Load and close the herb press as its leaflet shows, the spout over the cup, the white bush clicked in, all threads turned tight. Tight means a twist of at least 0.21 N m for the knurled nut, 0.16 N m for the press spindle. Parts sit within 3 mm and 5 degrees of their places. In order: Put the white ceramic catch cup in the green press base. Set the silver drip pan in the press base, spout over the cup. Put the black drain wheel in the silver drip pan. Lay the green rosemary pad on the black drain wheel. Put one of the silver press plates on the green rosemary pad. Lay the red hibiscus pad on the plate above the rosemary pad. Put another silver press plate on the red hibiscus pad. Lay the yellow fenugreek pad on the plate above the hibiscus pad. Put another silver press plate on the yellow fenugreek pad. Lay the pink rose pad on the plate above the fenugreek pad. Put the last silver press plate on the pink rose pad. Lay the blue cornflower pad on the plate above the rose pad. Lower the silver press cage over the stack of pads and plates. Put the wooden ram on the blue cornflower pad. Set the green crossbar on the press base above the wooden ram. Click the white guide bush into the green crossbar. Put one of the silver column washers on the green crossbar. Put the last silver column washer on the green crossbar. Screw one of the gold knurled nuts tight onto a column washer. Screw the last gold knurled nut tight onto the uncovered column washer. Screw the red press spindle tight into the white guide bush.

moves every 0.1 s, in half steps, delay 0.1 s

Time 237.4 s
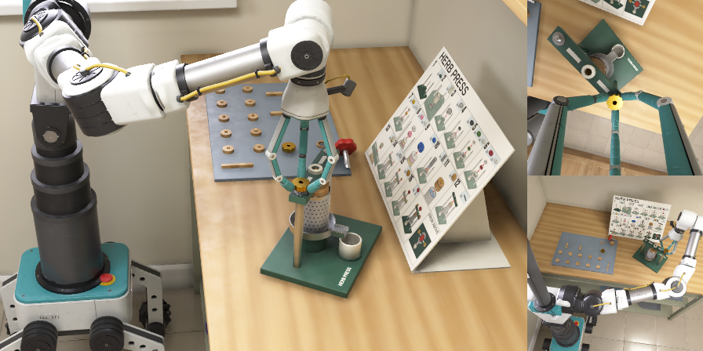C534 R522707556500600501481500402026t500480699i517509699m484510698e438666557

R498496502498644500500t500516495i477490491m520488492
R498498502500644500500t500518494i474488489m524487490
R498498502500644500500t500520493i472486488m527485489
R496498502500642498500t500521493i470485487m529484488e500498500
R496496502500642500500
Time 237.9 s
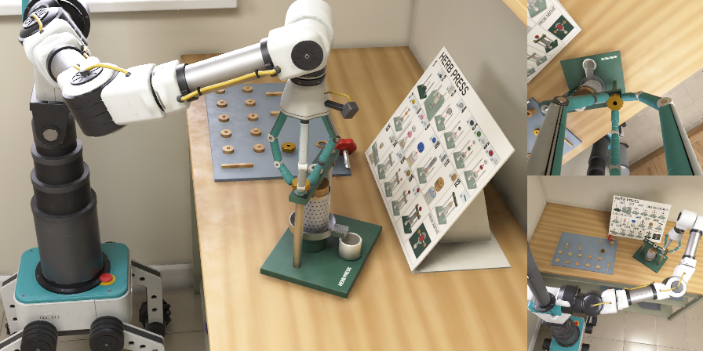C534 R522707556500600500407500464026t500480698i516510699m483510699e438666557

R496496502500642500500
R498496502500644500500
R498496502498644500500t500517495i475487490m524487491
R498496502498644500500t500513496i479489492m520489493
R498496502500644500500t500514496i477489491m522488492
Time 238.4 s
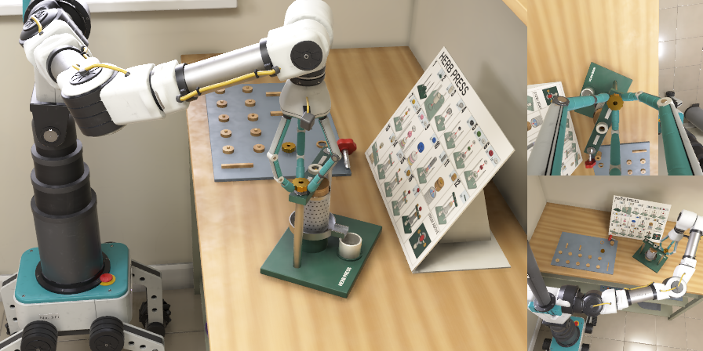C534 R522707556500600500419500559026t500481698i517510699m483510699e438666557

R496498502500644500500t500516495i474487489m524486490e504494502
R496498502500644500500t500519493i471485487m527484488
R496496502500644500500t500513496i478489491m520488492
R498496502500642500500
R498496500500642500500
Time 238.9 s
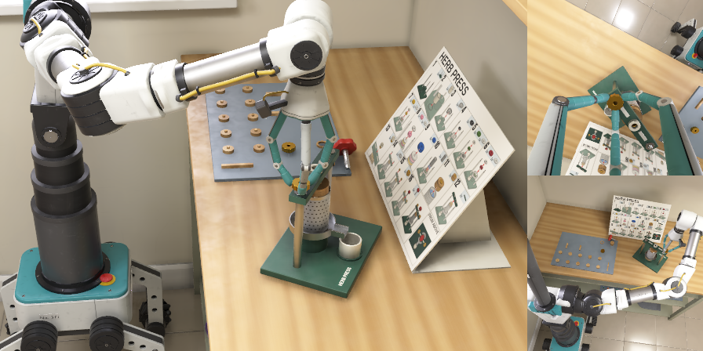C534 R522707556500600500507500600026t500481698i517510699m483510699e438665557

R498496502500644500500
R498496502500644500500
R496498502500644500500t500515496i474488490m522487491e502498500
R496496502500636500500t500517495i471486488m525485490
R498496502500598500500t500520493i469485486m528483488
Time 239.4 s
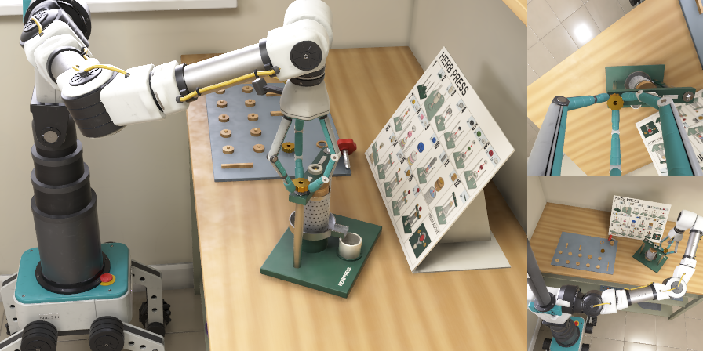C534 R522707556500600500588500548026t500481698i517510699m484510699e438666557

R498498502500548500500t500515495i476488490m521487491
R498498502500478500500t500505499i492496498m507496498
R498496502500418500500t500499500i500501500m499500500
R496498502500378500500t500499500i501501500m499501500
R498498502500360500500t500498500i502501500m499501500
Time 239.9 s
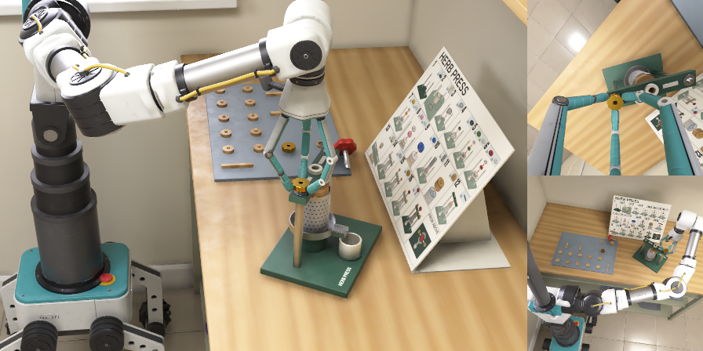C534 R522707556500600500590500544029t500479699i518511700m482510699e438666557

R496498502500356500500t500498500i502500500m499502500e504494502
R496496502500354500500t500498500m499502500
R498496502500352500500t500499500
R498496502500352500500
R498498504498352500500i501500500m499500500
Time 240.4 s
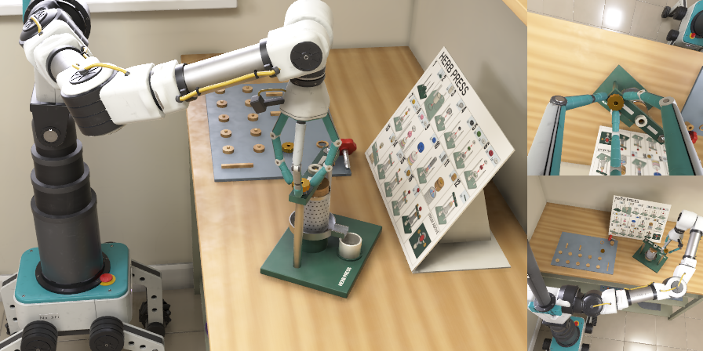C534 R522707556500600501510499599034t500477699i520512700m481513699e438665557

R498496504498354500500t500499500m498500500
R496496504500352498500
R496496502500352500500t500498501i501501500e498500500
R496498502500352500500
R498496502500354500500
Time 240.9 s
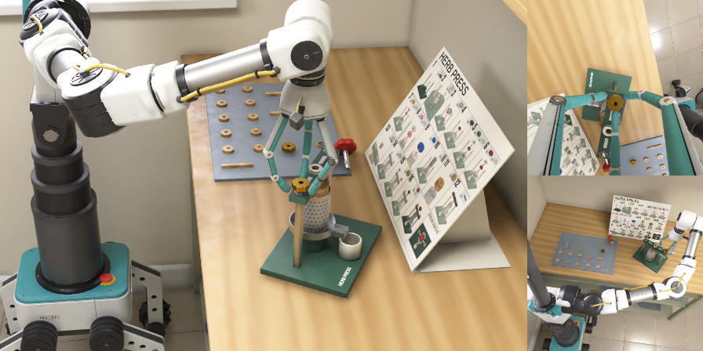C534 R522707556500600500420500559037t500475699i522513700m479513699e438666557

R498496504500354500500
R498498502500354500500
R498498502500352500500e500498502
R496496502500352500500
R498496504500352500500
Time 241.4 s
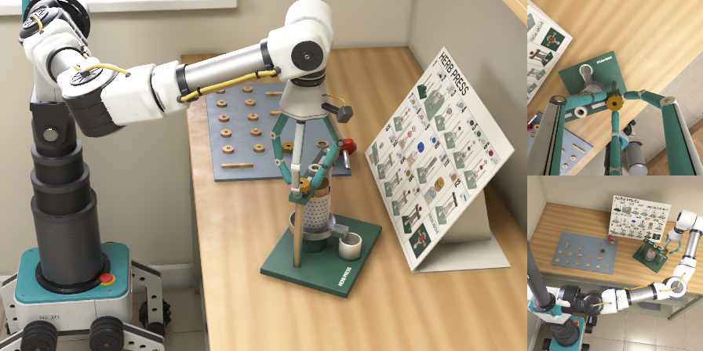C534 R522708556500600500408500462037t500475700i522513700m479513699e438666557

R498496504500352500500
R498496502502352500500
R496496502502354500500
R496498502500354500500e498500500
R496498502500354500500
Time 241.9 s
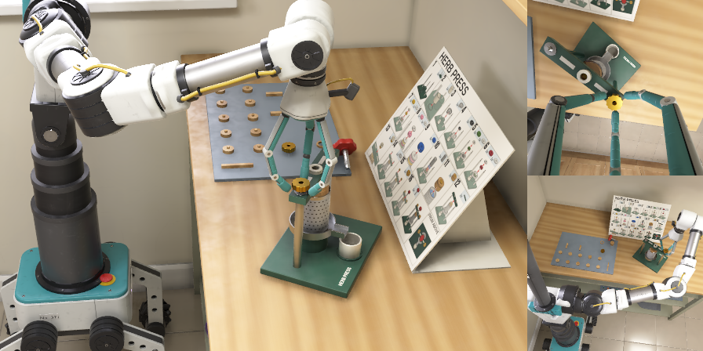C534 R522707556500600500486500401037t500475700i522513700m479513699e438666557

R498496504500352500500
R498498502500352500500t500503500i497498500m501499501
R498498502500352500500t500505500i495497500m503498501
R498496502500360500500t500506500m504498500e500496502
R496496502500398500500t500506500i495497500m505497500
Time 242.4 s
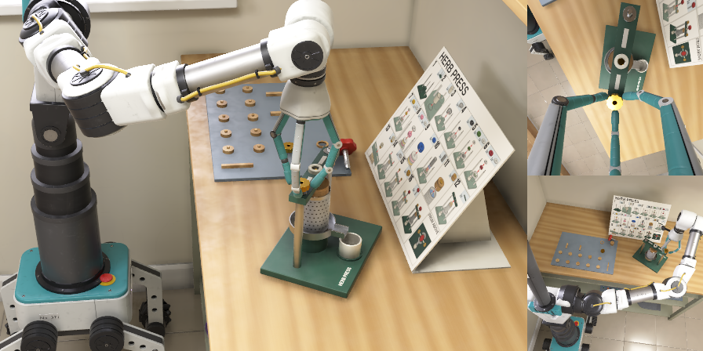C534 R522707556500600500578500437032t500478700i519511700m481511700e438666557

Rt500500499i500499500m505497500
Rt500502499i498498499m501499500
Rt500511496i488492495m511494495
Rt500520494i477485490m520489491
R498496504t500522492i473483488m524486489
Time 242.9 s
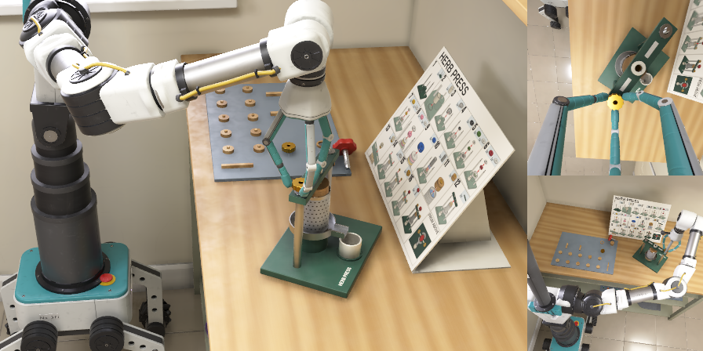C534 R522708556500600500594500467026t500481699i517511699m484509699e438665557

Rt500518494i478485491m520489492
Rt500517495
R498494504
R498492504
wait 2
R498494504500544500500t500520494i476483490m523488491
R498494504500590500500t500522492i473482488m526487489
R498494504500626500500t500524491i470481486m528485487
R498494506500640498500
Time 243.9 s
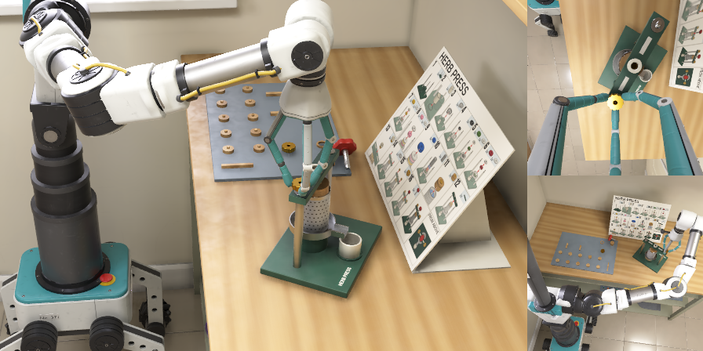C534 R522707556500600500586500449026t500480699i518510699m485510699e438665557

R498494504500646498500t500524492m527484488
R500494504500648498500e504494502
R500494504500648500500
R500492504500648500500
R500494502500648500500
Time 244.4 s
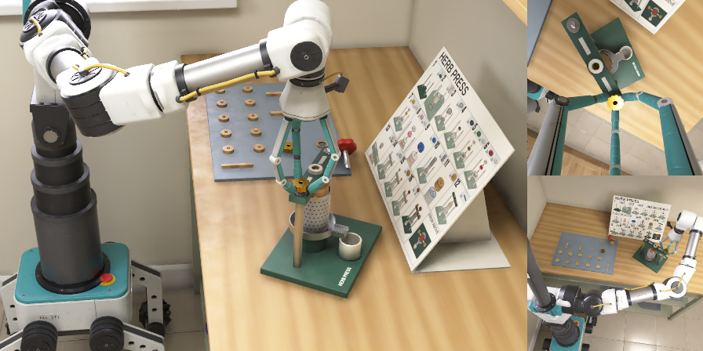C534 R522708556500600500504500400025t500481699i517511699m484510699e438665557

R500494502500648500500
R498494502498648500500m529484487
R498494502498648500500
R498494502498648500500e502494502
R498494500500648500500
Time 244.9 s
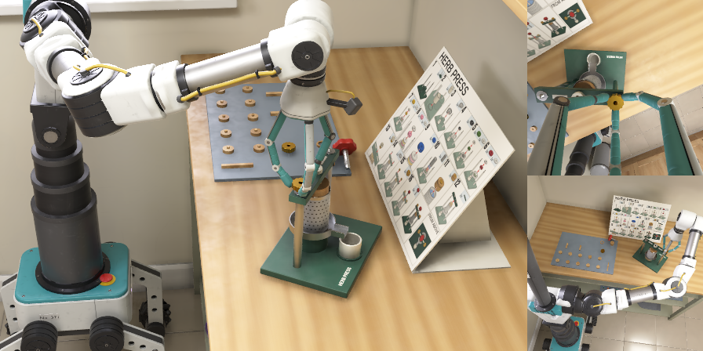C534 R522708557500600500416500446025t500481699i517511699m484510699e438666557

R498494500500648500500
R498494500500648498500
R496494500498648500500
R496494502498648500500
R496494502500648500500
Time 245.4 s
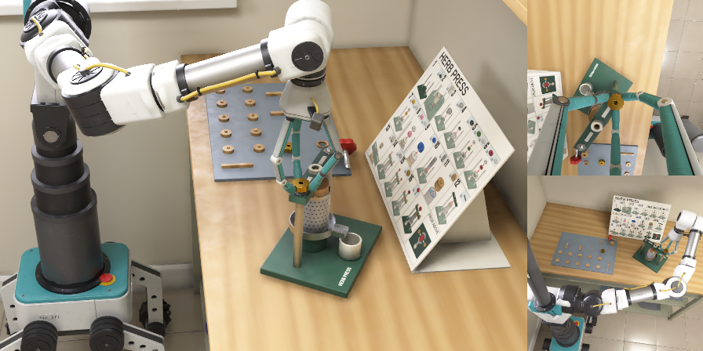C534 R522708557500600500415500553025t500481699i517511699m485510699e438666557

R496494502500648500500
R496494502500648500500t500516496i478486492m520487492e504494502
R496494502500646500500m519487492
R496494502500646500500i478486491
R496494502500646500500m520488492
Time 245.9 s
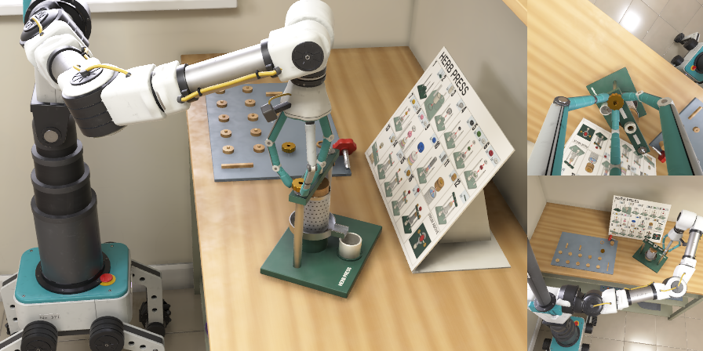C534 R522708556500600500493500600026t500481699i517511700m484510699e438665557

R496494502500648500500
R496494504500648500500
R496494504500648500500
R496494504500640500500e502496502
R496494504500602500500
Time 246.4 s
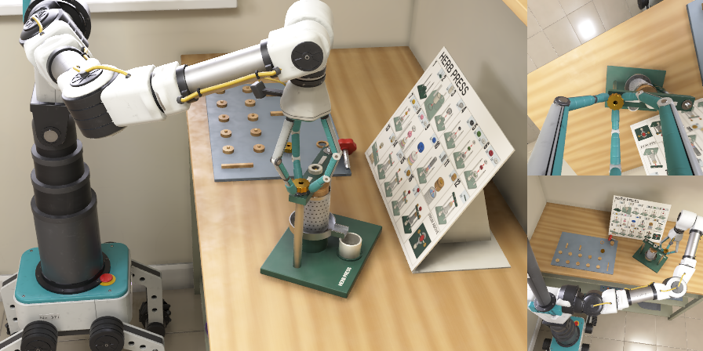C534 R522708556500600500582500558026t500481699i517511700m484510699e438666557

R496494504500550500500t500513496i483489493m515491494
R496494504500478500500t500504499i494496498m505497498
R498494504500418500500t500499500i501500500m499500500
R498494504500378500500t500499500i501500500m499501500
R498494504500360500500t500498500i502500500
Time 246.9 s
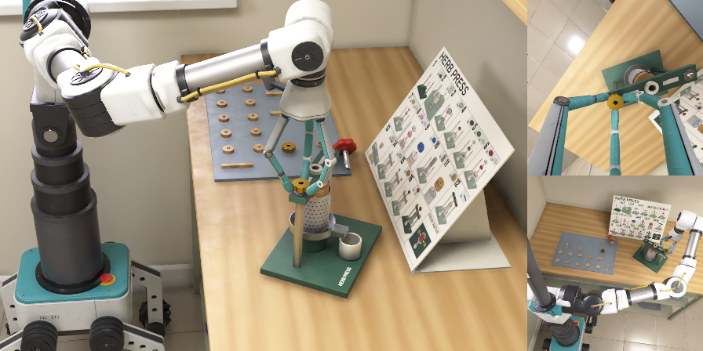C534 R522708556500600500593500536028t500479700i518512700m482510699e438665557

R496496504500356500500t500498500i502501500m499502500
R496498502500354500500t500496500i504502500m498502500e498500500
R496498502500352500500t500497500i503501500m498502500
R498498502500352500500m498501500
R498498502500352500500
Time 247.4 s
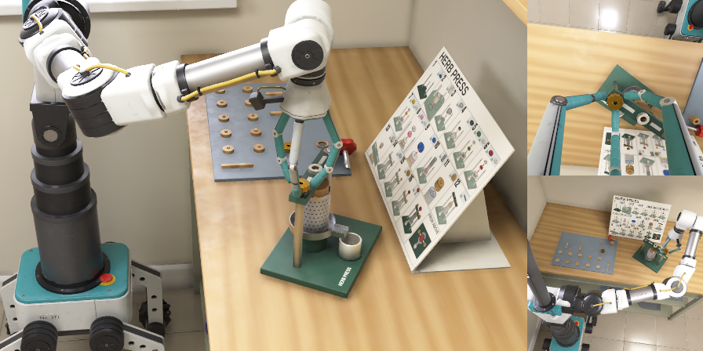C534 R522707556500600500510500600037t500475700i522513700m480513699e438665557

R498498502500354500500m499500500
R498496502500354500500m499500500e500500502
R496496502500352500500
R498496504500352498500
R498496504500352500500
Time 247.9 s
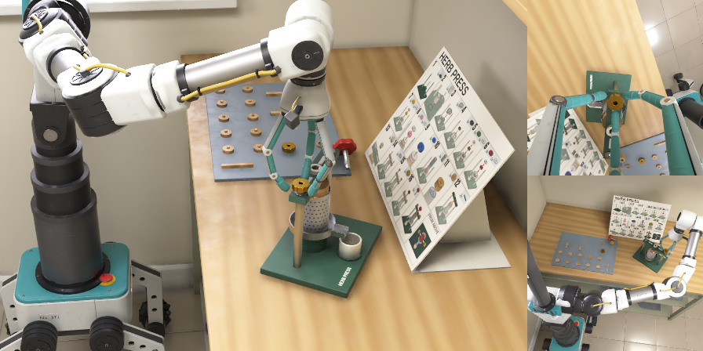C534 R522707556500600500426500567038t500474700i522513700m478513699e438665557

R496496502500354500500e498500500
R496496502500354500500
R498496502500352500500
R498498502500352500500
R498498502500352500500
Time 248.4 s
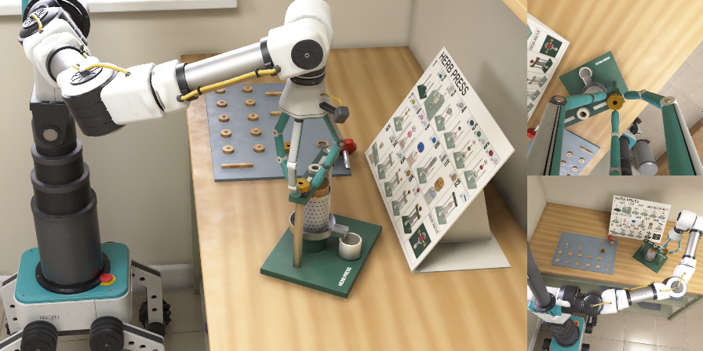C534 R522707556500600500404500471038t500474700i522513700m478513699e438665557

R498498502500354500500e500496502
R496496502500354500500
R496496502500352500500
R498496504502352500500
R498496504502352500500
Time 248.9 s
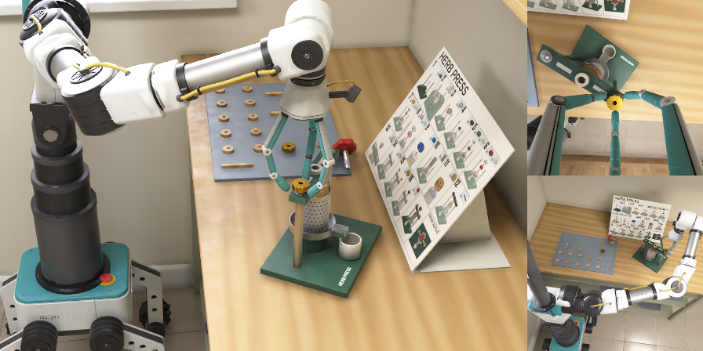C534 R522707556500600500487500401038t500474700i522513700m478513699e438665557

R498496502500354500500
R498496502500352500500t500503500i497498500m502498500
R496498502500352500500t500506500i495497500m504497500e498500500
R496498504500360500500i495497500
R496496504500398500500t500506500i495497500m504498500
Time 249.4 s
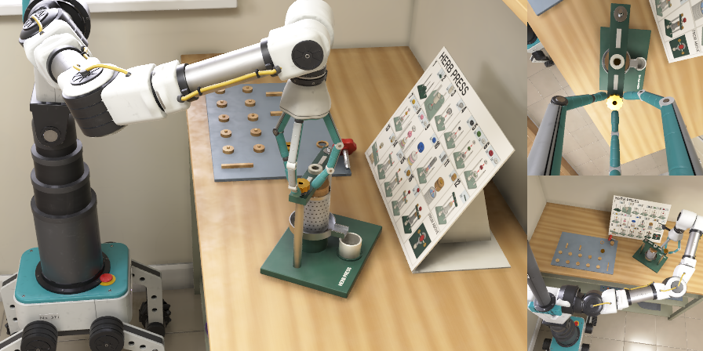C534 R522707556500600500572500430033t500477700i520512700m480511699e438666557

Rt500502499i498498499m502500499
R498498502t500509497i487492495m513494496
Rt500518493i477485490m524488491
Rt500524491i470482486m531484487
hold
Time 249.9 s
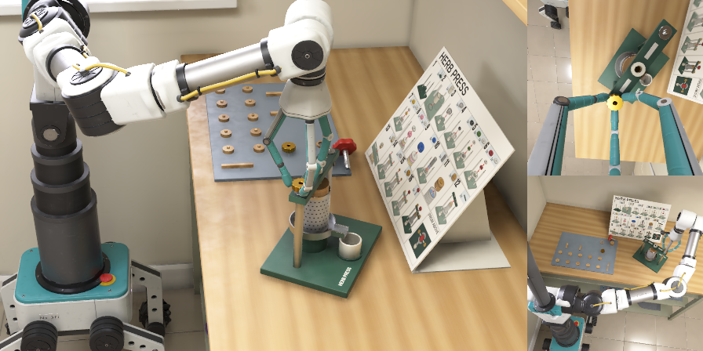C534 R522707556500600500595500468026t500480699i516511699m482509699e438665557

R498496502500524500500i471482487
R498496502500568500500
R498496502500608500500m529484487
R498496502500634500500
R498496502500642500500e498498502
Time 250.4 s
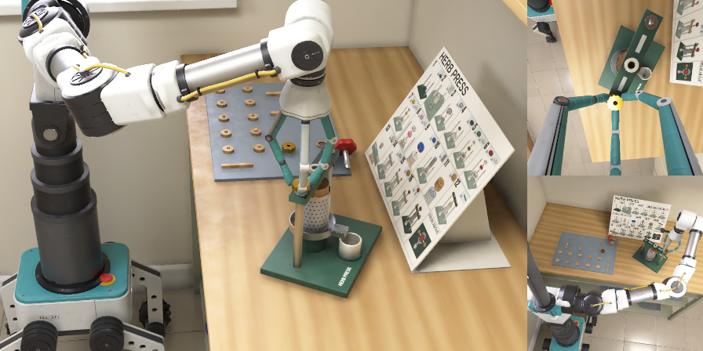C534 R522707556500600500581500442025t500481699i517510699m484510699e438666557

R498496502500646500500
R498496502498648500500
R498496502498648500500
R498496502498648500500
R498496502500648498500i470484486m528483487
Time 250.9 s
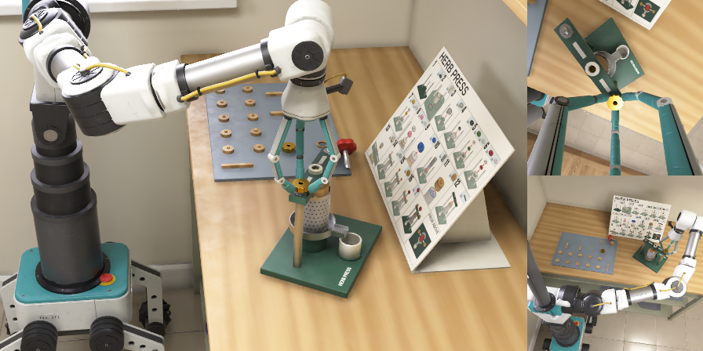C534 R522707556500600500493500400025t500481699i517509699m484510699e438665557

R498496502500648498500e498500500
R498496502500646500500
R496496502500646500500
R498496502500648500500
R496496502500648500500
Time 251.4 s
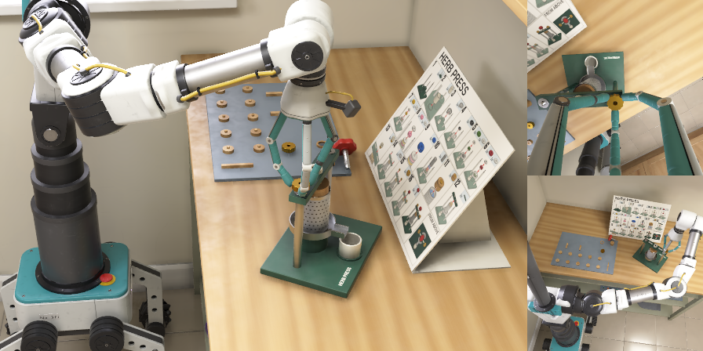C534 R522708556500600500411500454025t500481699i516510699m483510699e438666557

R496496502500648500500e504494502
R496496502500648500500
R496496504498648500500
R496496504498646500500
R498496504500646500500
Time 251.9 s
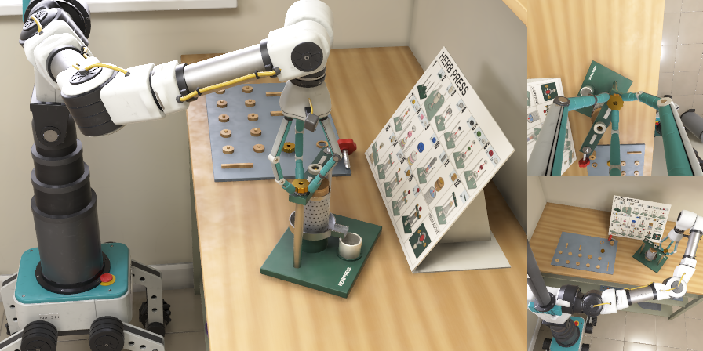C534 R522708556500600500421500562025t500481699i517510699m483510699e438665557

R498496502500648500500
R498496502500648500500
R498496504500648500500e502496502
R498496504500648500500
R498496504500648500500t500522493i470484487m528482487
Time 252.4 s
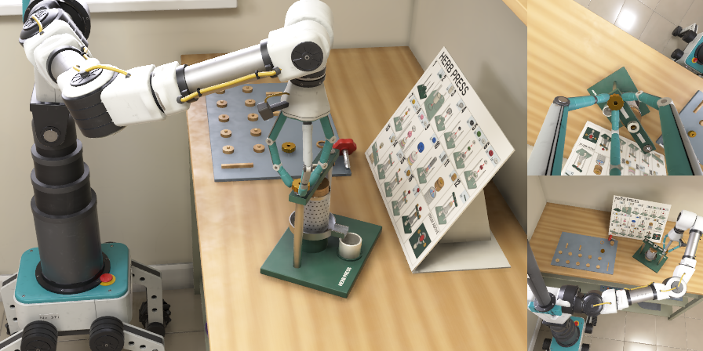C534 R522708556500600500503500600025t500481699i517510699m483510699e438666557

R498496504500646500500
R498496504500646500500
R498496502500648500500
R498496502500624500500
R498496502500580500500
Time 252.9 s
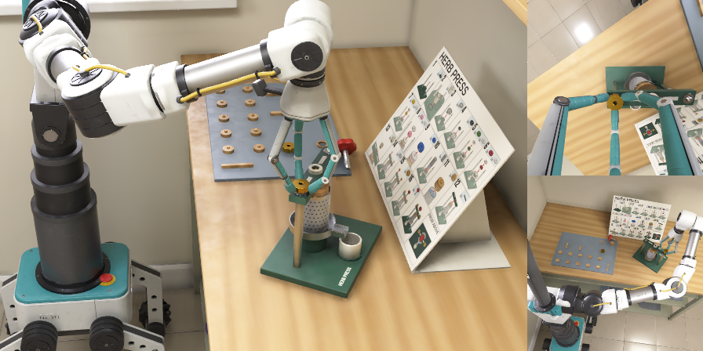C534 R522708556500600500587500549025t500481699i517510699m483509699e438666557

R498496502500514500500t500511497i484492495m515491495
R498496502500444500500t500501500i500500501m500500501e500494502
R498496502500394500500t500499500i501500500m499501500
R498496502500368500500t500499500i501500500m499501500
R498498502500358500500t500499499i502500499m499501499
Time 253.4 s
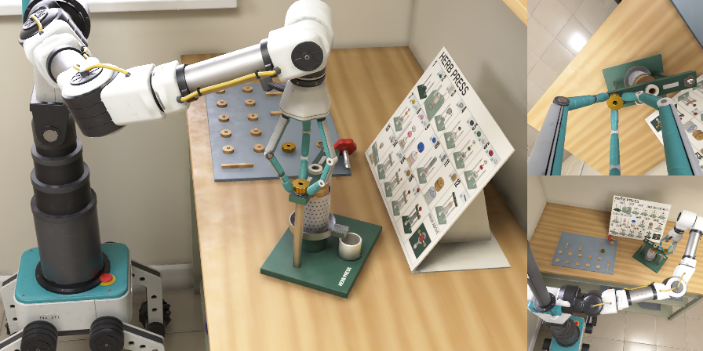C534 R522707556500600500590500544029t500479699i518511700m481510700e438665557

R498498504500354500500t500498499i502501499m498502499
R496498504500352500500t500497500i503501500m498502500
R496496504500352498500t500498500i502501500
R496496502500352498500e498496500
R496496502500354500500t500499500
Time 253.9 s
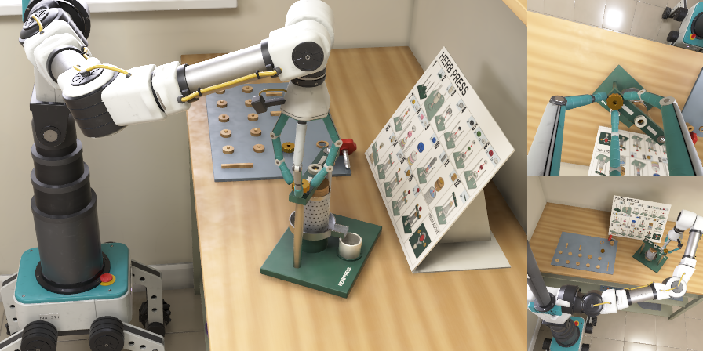C534 R522708556500600500509500600036t500476699i521513699m479512699e438666557

R498496502500354500500m499501500
R498498502500354500500t500499501
R498498502500352500500
R496496502500352498500
R496496502500352498500
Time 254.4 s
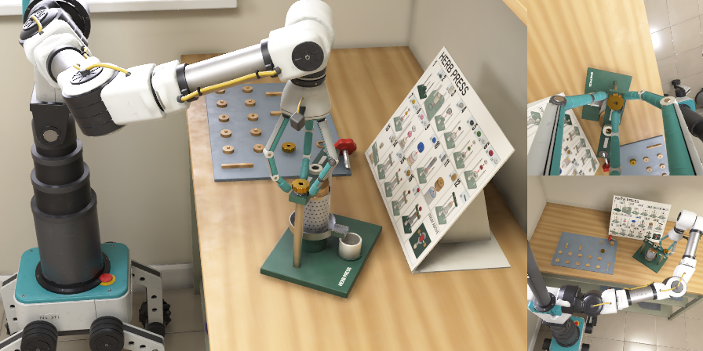C534 R522708556500600500419500559038t500475700i521513699m478513699e438665557

R498496504500352500500e500498502
R498496504500352500500
R498496504500354500500
R496498502500354500500
R496498502500354500500
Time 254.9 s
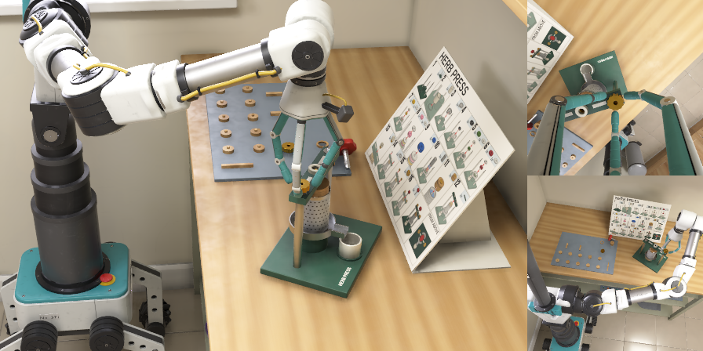C534 R522707556500600500412500452038t500475700i521513699m478513699e438666557

R496498502500352500500e498500500
R498496502500352500500
R498496502500352498500
R498496502500352500500
R498498502500352500500
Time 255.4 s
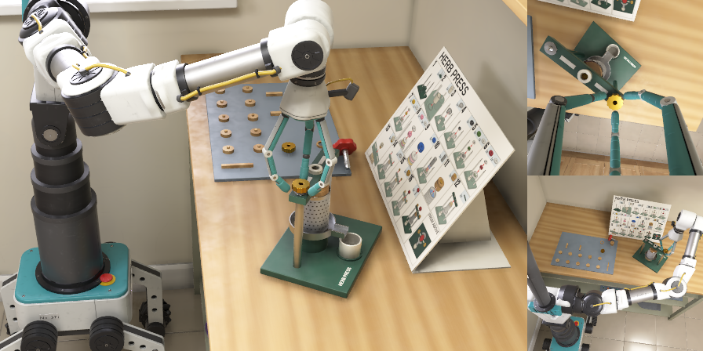C534 R522707556500600500487500401038t500475700i521513699m478513699e438665557

R498498502500354500500
R496498502500354500500t500506500i496497500m504498500e504494502
R496496502500354500500
R498496504500378500500t500506500m504498500
R498496504500420500500t500500499i501500500m504498500
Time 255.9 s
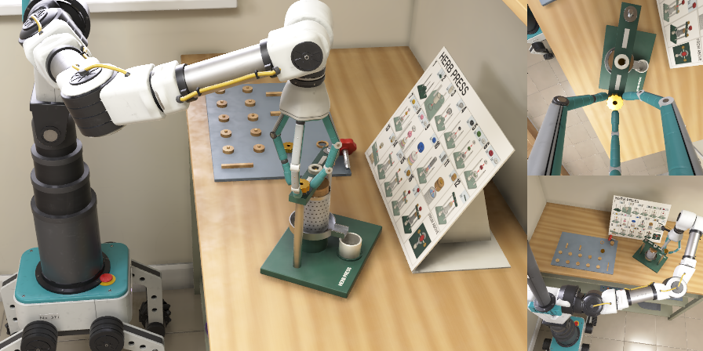C534 R522708556500600500578500438031t500478700i519511700m481511699e438665557

Rt500502499i499500500m500499500
Rt500511496i489493496m511494496
Rt500518495i479488493m519490493
R498496502t500516495i482489493
Rt500517495i480488492m521490492
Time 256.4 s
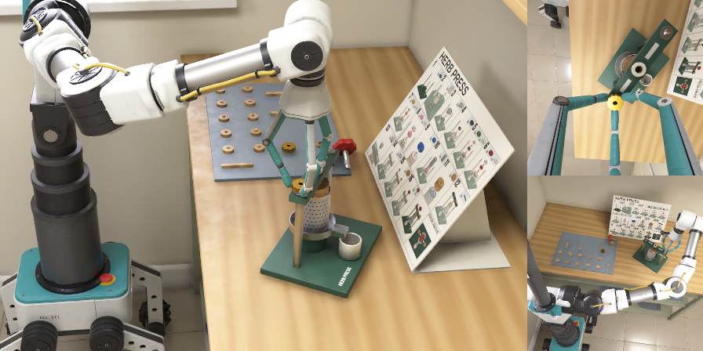C534 R522708556500600500595500468026t500481699i517510699m482510699e438665557

R498496502500508500500t500517495i480487492m521489492
R498496502500546500500t500519494i478486491m523488491
R498496502500590500500t500521493i475485490m526486490
R498496502500624500500i474485489m525485489
R498496502500640500500t500522492i473486488m525485489
R498496502500644500500i472485488e502496502
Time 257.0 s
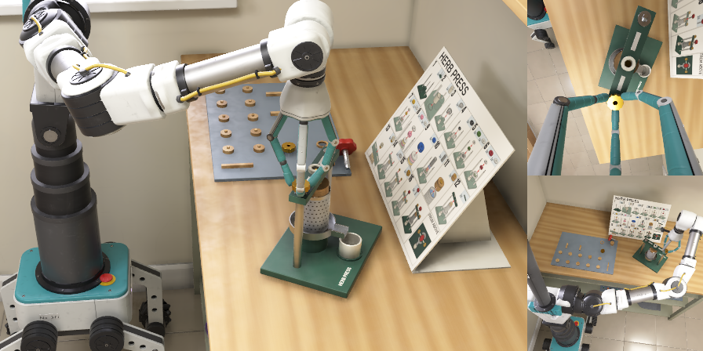C534 R522708556500600500576500435026t500481699i518509699m484510699e438666557

R498496502500646500500t500524492i471485488m527484488
R498496502498648500500
R498496502498648500500t500523492i471484487
R498496502498648500500
R498496502500648498500
